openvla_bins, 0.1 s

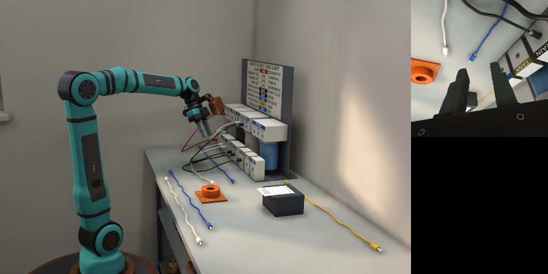R 5 -13 1916, 38 92 -6, 60 -19 78, 29. Camera 623, 0 -97 -24

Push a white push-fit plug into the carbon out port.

129 141 115 130 137 133 68
